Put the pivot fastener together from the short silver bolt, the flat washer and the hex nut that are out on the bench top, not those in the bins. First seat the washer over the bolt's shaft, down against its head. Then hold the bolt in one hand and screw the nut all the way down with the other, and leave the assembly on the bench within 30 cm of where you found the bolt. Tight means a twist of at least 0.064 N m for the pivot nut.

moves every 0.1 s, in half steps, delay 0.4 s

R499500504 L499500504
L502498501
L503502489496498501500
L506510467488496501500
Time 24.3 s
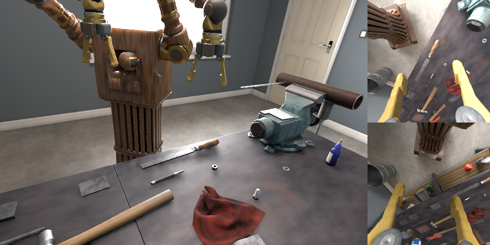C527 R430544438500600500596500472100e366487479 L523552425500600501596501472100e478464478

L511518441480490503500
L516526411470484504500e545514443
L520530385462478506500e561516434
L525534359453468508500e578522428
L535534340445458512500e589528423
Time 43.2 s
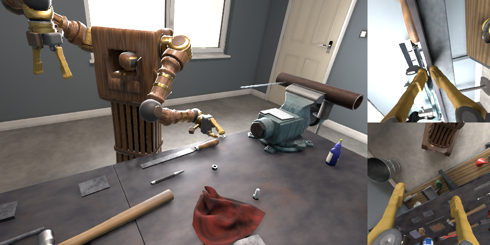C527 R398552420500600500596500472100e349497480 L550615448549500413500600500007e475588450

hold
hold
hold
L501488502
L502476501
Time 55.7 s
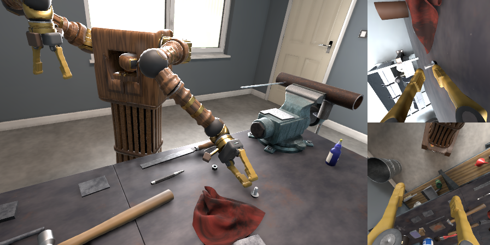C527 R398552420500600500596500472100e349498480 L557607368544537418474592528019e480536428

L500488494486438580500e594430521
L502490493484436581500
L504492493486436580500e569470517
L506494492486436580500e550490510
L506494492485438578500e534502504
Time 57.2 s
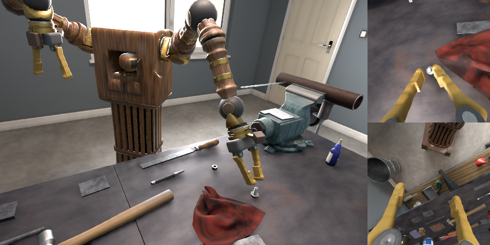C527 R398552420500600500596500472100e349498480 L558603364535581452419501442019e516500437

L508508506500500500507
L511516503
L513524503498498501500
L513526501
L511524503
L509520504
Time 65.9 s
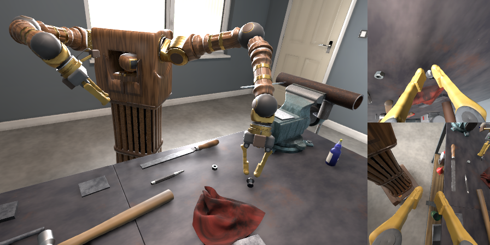C527 R439569418557578525540500408028e360521465 L561611380490593465596500472015e566514465

L501498502
hold
hold
L502494506
hold
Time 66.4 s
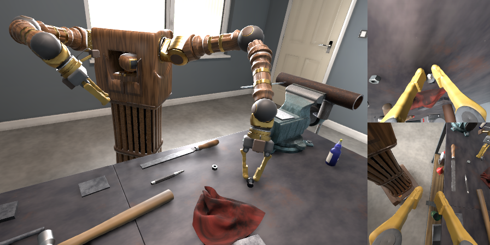C527 R439569418557578525540500408028e360521465 L560614379490593466596500471015e566517463

hold
L502494506
L501494504
hold
hold
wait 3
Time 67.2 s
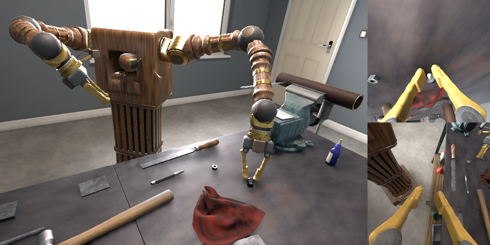C527 R439569418557578525540500408028e361521465 L560614379490593466596500471015e565517462

hold
L502494508500500500493
hold
hold
hold
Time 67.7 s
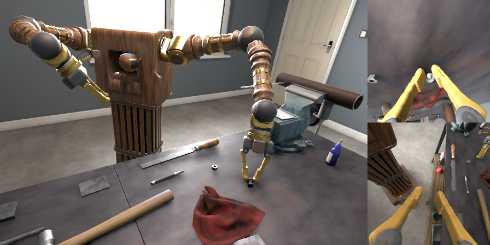C527 R439569418557578525540500408028e361521465 L560614378490593466596500471015e565517462

hold
L502494508500500500497
hold
hold
hold
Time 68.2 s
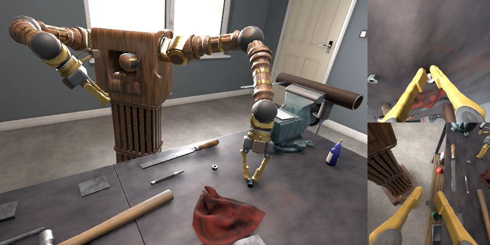C527 R439569418557578525540500408028e361521465 L560614378489593466596501471009e565517462

L502488508498498499500
L502482508
L500472506501496496500
L500464508507494494500
L494458508517486494500
L488452509525476493500
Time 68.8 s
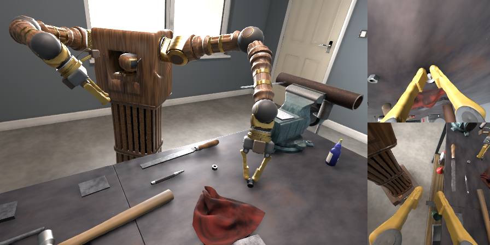C527 R439569418557578525540500408028e361521465 L560614379489593466596501471008e565517462

L478450510534466495500e428470430
L468450511538458496500
L460454513543452497500
L450460515543446499500
L444468515542442503500
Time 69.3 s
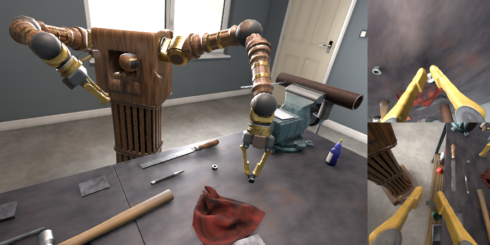C527 R439569418557578525540500408028e361521465 L559608379495596473598500480008e559509458

R501500504 L440474516539438506500
R509504502499504498500 L440478514531436508500
R516510500500508494500 L440480514520432507500
R528516497499514488500 L441480511512430505500
R537522492497520482500 L441480511505428503500
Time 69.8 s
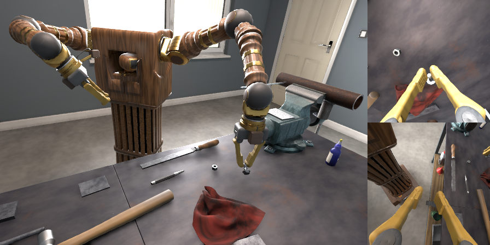C527 R439569418557578525540500408028e360520465 L552601380500600498599500510008e548505450

R546526488495528474500 L440480509501426502500
R550530485496534470500 L440480509501424502500e461490483
R552530484495538466500 L440480509503422505500e464496482
R549530483495540464500 L440480509507422511500e471502483
R547526483494540462500 L442480509509422518500
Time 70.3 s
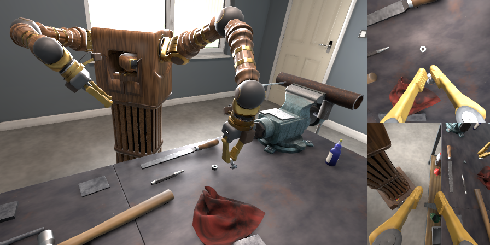C527 R444572416564574520533497406028e359524465 L539597382492599511582500558008e538501445

R545526484494540462500 L442480509509422525500
R545524484494540462500 L444480508508422531500
R545522482495542464500 L444480508507422535500
R543520483495542464500 L444480508504424538500
R543520483494542462500 L442478509500426541500
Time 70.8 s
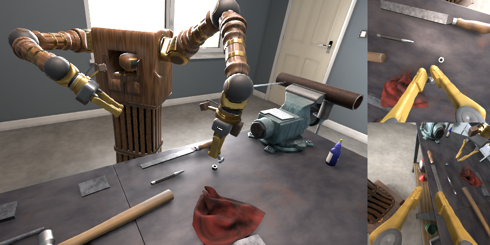C527 R453578412582557500507490401028e354535466 L527594383481598508542501591008e536497446

R543520483494542462500 L444478508495428543500
R542520481494542462500 L446478508491430544500
R546520478494540462500 L446478508486432543500
R548518477494540462500 L446478508482436542500
R553520474494540462500 L447478510480438540500
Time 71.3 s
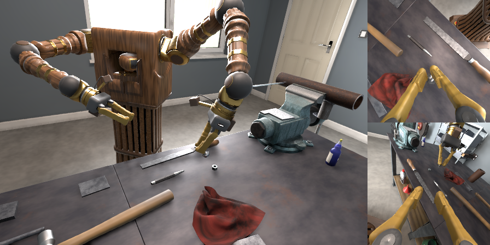C527 R461582409590538477481488403028e353544467 L516591384460591497496501600008e541495451

R556518471495540464500 L447476512477442539500
R558518470494534470500e595646539 L452476513476446535500
R556516471496526476500e600630542 L454476514475452531500
R549514473e595602537 L455476516476456525500
R541512477498510492500 L457476516476462521500
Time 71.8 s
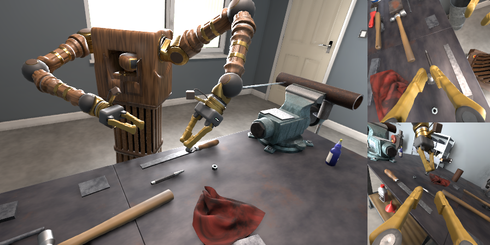C527 R470587403587514453453493412028e359561468 L505587384443575467451502587008e554496462

R532508481 L463478516481474515500e528590495
R526504487 L472480513485484512500e513570486
R517500494 L483482513488494509500e504546484
R512496499 L491486513491498506500e497530482
R505494503500500500500 L499488511e495514483
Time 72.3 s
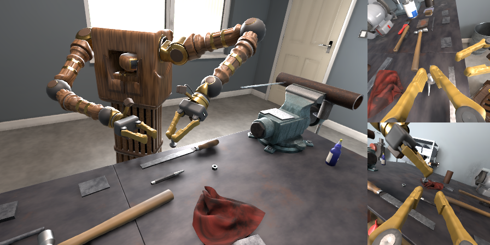C527 R480591396579500439439499421028e374581473 L495584386445556438425501567008e570513472

R503490505 Le494504483
hold
L511492510498500501500
hold
hold
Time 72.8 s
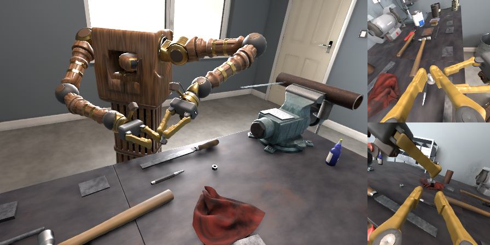C527 R483593394579500438438500421028e380585475 L489582387446547430421501562008e573524473

hold
hold
hold
R500490506 L511494512
L512494513
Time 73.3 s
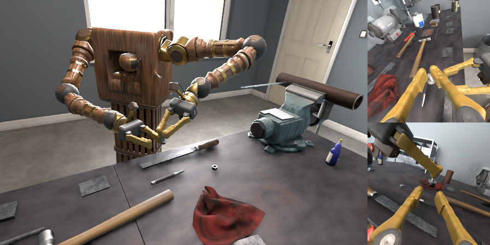C527 R483593394579500438438500421028e380584474 L489582387446547430421501562008e574526473

hold
R500490506
hold
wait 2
R502488508e512508505
R503488510e508500500
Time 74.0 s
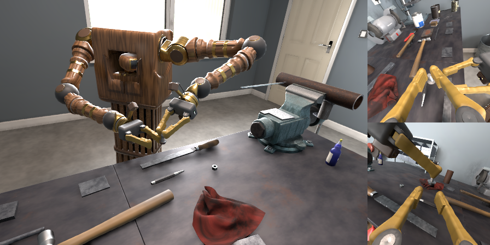C527 R483593394579500438438500421028e380584474 L489582387446547430421501562008e574526473

R503486512e504490493
Re501480487
R501488510e499468480
R504492507499500498492e504460476
R512492499498500499500e522468480
R525492491498502499500
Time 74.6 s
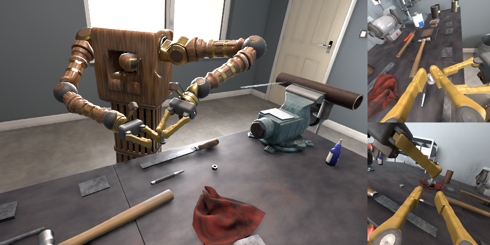C527 R483593394579500438438500421028e379583473 L489582387446547430421501562008e574526473

R531494484
R532496481498504501500
R529498484498504501500
R524498490498504501500
R516494498498504501500
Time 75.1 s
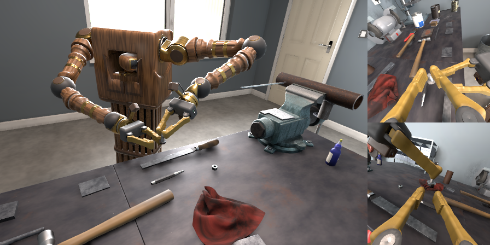C527 R485593392578499438438499422020e381575469 L489582387446547430421501562008e574526473

R509494504
hold
hold
R499492513
hold
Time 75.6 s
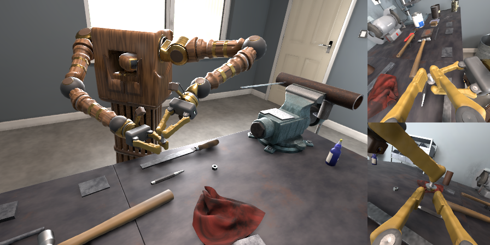C527 R490594387577498436436499423020e390575469 L489582387446547430421501562008e574526473

hold
hold
R500492516
R498490517
R499488519
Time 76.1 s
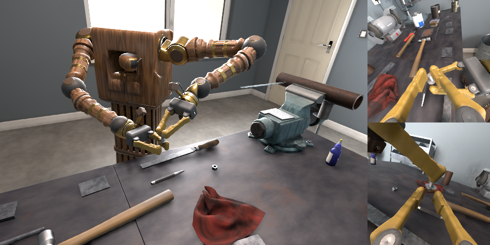C527 R491594386577498436436498423020e391575469 L489582387446547430421501562008e574526473

R498484517
R500482516
R500480515
R500478515
R500480515
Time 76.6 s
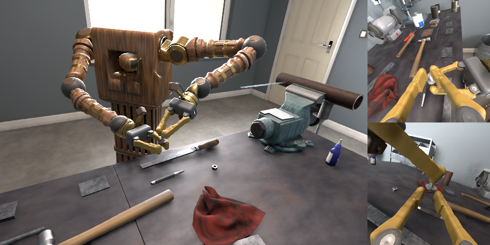C527 R491594387577498436436498423020e391576469 L489582387446547430421501562008e574526473

R498482515
R498484515
hold
hold
hold
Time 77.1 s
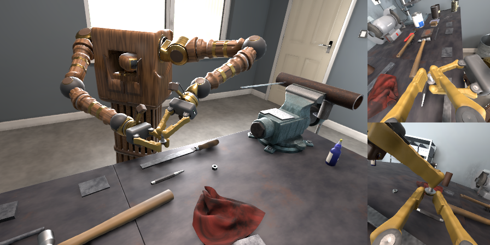C527 R491591387577498436436498423020e390575469 L489582387446547430421501562008e574526473

hold
hold
hold
R500490516
hold
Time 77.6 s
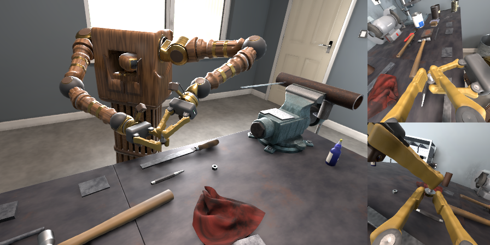C527 R491591387577498436436498423020e390575468 L489582387446546430421501562008e574526473

hold
hold
hold
R498490515500500500490
R498490515500500500490
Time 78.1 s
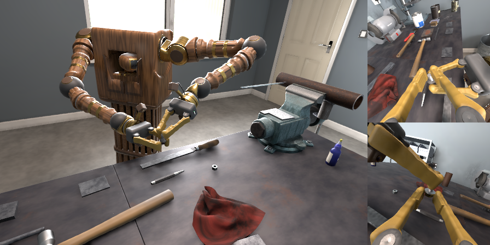C527 R491591387577498436436498423020e390575468 L489582387446547430421501562008e574526473

R498490515498500501490
R500490516498500501483
hold
hold
hold
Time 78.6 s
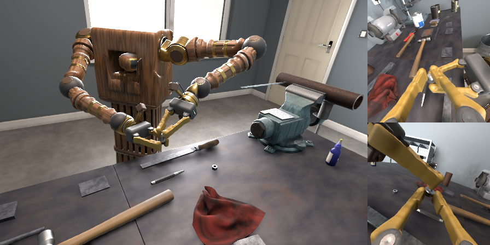C527 R491591387577498436436499423016e390575468 L489582387446547430421501562008e574526473

hold
L515492509500498500517
hold
hold
hold
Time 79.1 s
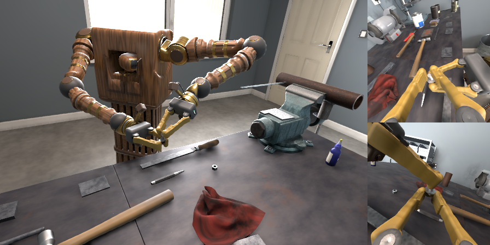C527 R490591387577498436436498423015e390575468 L489582387446546430421501562008e574526473

L514490515e487478483
L518488520499500498500e491474490
L523482525
L525474523496502493500e481434491
L529474523500500494500e457388478
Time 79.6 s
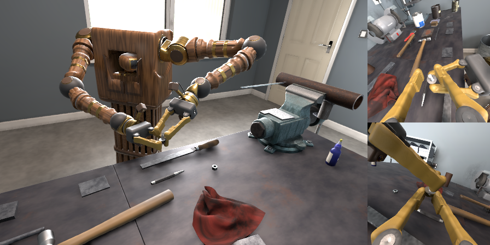C527 R491591387577498436436498423015e390575468 L489582387446546430421501561025e574526473

L540476525511494495500e428344471
L553482528519488495500e412336473
L564484525528486495500e406352481
L578490521539480490500e405372486
L590494512551474482500e407394485
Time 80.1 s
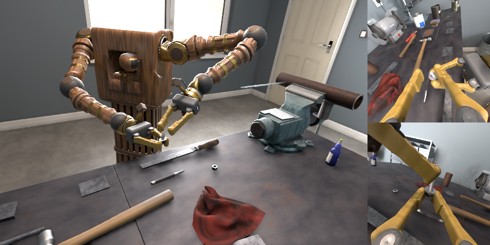C527 R491591387577498436436498423015e390575468 L492579390447547429421503561025e573517475

L599496505562466477500e402410474
L597498499568462474500e386424453
L591506501570460475500e365438426
L584526507574460474500e342458393
L578538506574462474500e329488369
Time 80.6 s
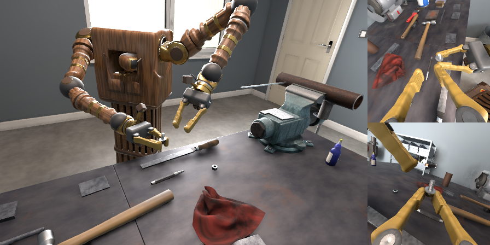C527 R491591387577498436436498423015e390575468 L505580394459568439414495551025e558489476

L576550507573462473500e325526352
L568564507564466477500e353562350
L557576506553472480500
L545582507536482487500
L535580507
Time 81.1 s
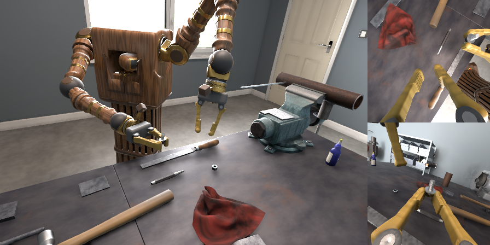C527 R491591387577498436436498423015e390575468 L523583394487595471403493523025e535475468

L524568506
L518554506501498498500
L511536503
L507522502
L503510503
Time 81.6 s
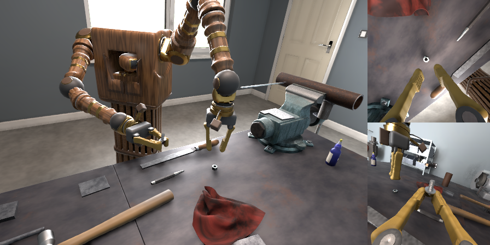C527 R491591387577498436436498423015e390575468 L533598394499600500400499507025e517485447

hold
L501500504
hold
hold
L499510498
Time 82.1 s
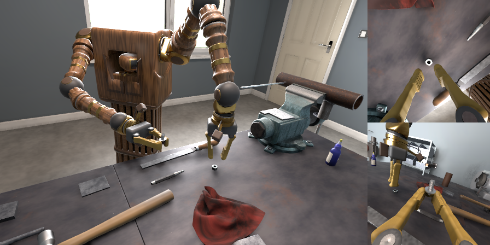C527 R491591387577498436436498423015e390575468 L535605394500600500400500507025e518491443

L499522496
L498532492
L498534492
L498528494
L499524498
L500520500
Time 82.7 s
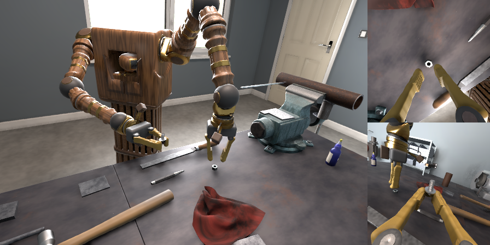C527 R491591387577498436436498423015e390575468 L534607393500600500400500507025e518492442

L501518502
L501514502
L501510504
hold
hold
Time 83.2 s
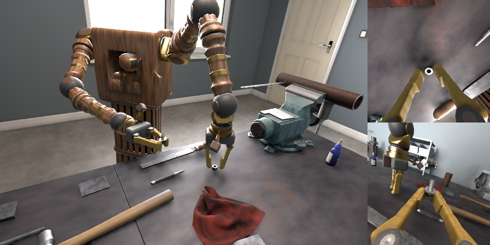C527 R491591387577498436436498423015e390575468 L534613392500600500400500507025e518497439

hold
hold
L501498504500500500486
hold
hold
hold
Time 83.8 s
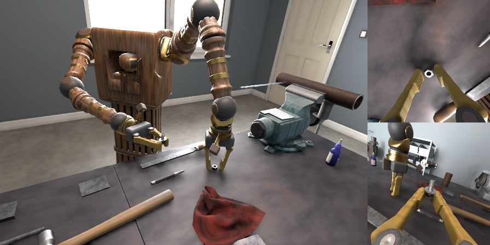C527 R491591387577498436436498423015e390575468 L534615392500600500400500507025e518498438

hold
L501498502500500500494
hold
hold
L501498504
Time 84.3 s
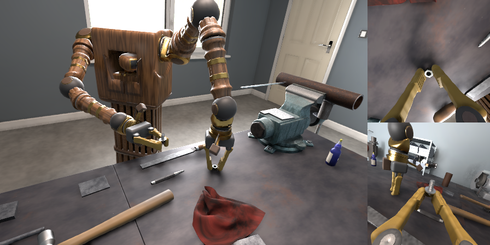C527 R491591387577498436436498423015e390575468 L534615392500600500400500507016e518498438

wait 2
L503486503
L503472503
L501452504
L501434504e486482508
L501414504e486470516
L501398504
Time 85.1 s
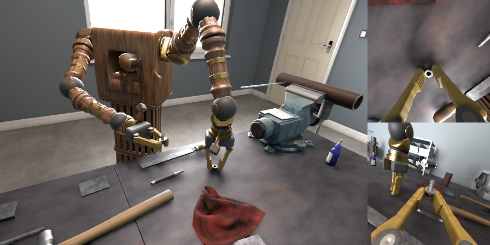C527 R491591387577498436436498423015e390575468 L534614392500600500400500507016e518498438

L501380504498500501500
L499368502497500503500
L484362502497500503500
L463370501497500503500e446458529
L428398500495500503500e426470517
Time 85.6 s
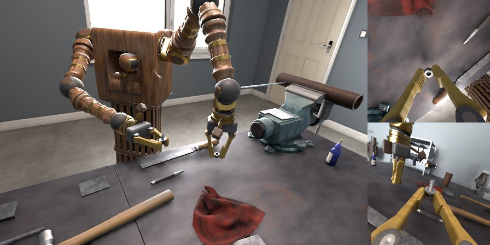C527 R491591387577498436436498423015e390575468 L534600392500600500400500507016e517490443

L394432497495500503500e403486503
L370466495495500505500e394502489
L362486495e385516480
L367500496497500503500e389526477
L377506497497500503500e403530478
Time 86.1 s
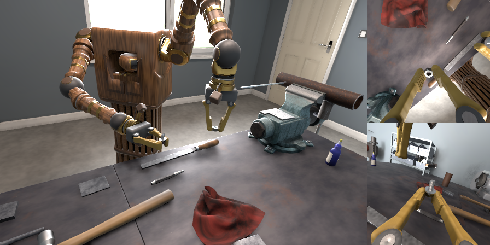C527 R491591387577498436436498423015e390575468 L527576392498600497400498507016e511476455

L398512498497500503500e424534477
L415516499
L438520500
L455520501
L473516501
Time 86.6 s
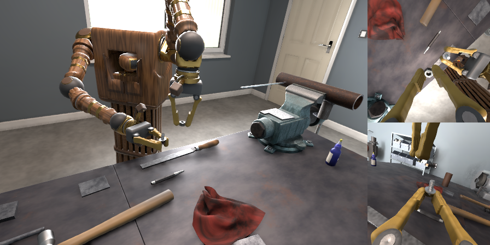C527 R491591387577498436436498423015e390575468 L502574390496600494400497507016e491474457

L486510502
hold
L499500502
hold
hold
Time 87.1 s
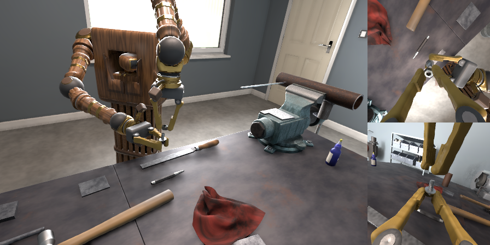C527 R491591387577498436436498423015e390575468 L491578390496600494400496507016e483476457

L501500504
L499504502498500501500
L497510503
L497512503
L499512502
L501508502
L501508504
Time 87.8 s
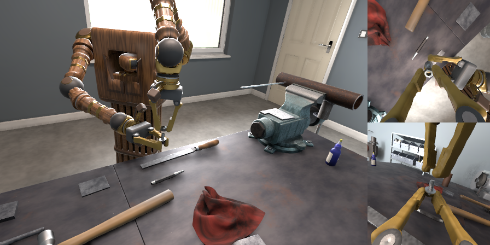C527 R491591387577498436436498423015e390575468 L490579389495600493400496507016e482477456

hold
R500490515 L501504504
hold
L501504502
hold
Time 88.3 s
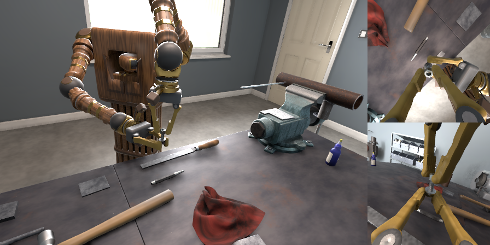C527 R491591387577498436436498423015e390575468 L490581389495600493400496507016e482478455

R500490515e502488493 L501498504
hold
hold
hold
hold
hold
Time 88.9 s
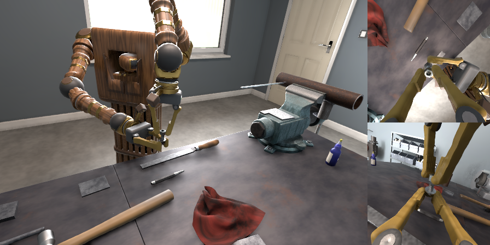C527 R491591387577498436436498423015e390575468 L490582389495600493400496507016e482478455

L501500504498516501500
L501500504498534499500
L501500504497562497500
L501500504497584495500
L501500502494598493500
L501500502494606493500
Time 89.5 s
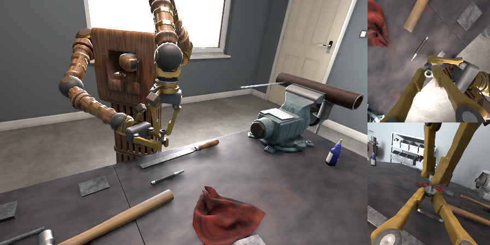C527 R491591387577498436436498423015e390574468 L490581389495600493400496508016e482478455

L501498502494608493500
L501498504494610493500
L501500504494610493500e548520469
L501500504494610493500
L501500504494610491500
